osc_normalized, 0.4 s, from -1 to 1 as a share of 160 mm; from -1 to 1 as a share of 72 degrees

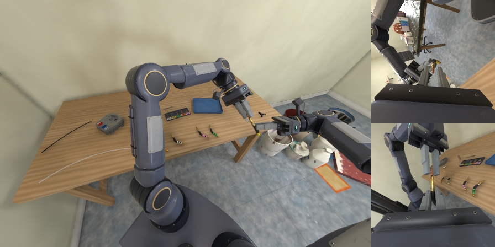R 489 -22 250, -49 85 -22, 77 30 -56, 12. L 491 36 283, -14 -78 -60, 24 57 -79, 20. Camera 38 44 656, 54 37 -76, 56 -83 0

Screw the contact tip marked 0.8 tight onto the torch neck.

[0.000, 0.000, 0.000, 0.000, 0.000, 0.000, 1.00, -0.001, 0.001, 0.002, 0.000, 0.000, 0.000, 1.00]
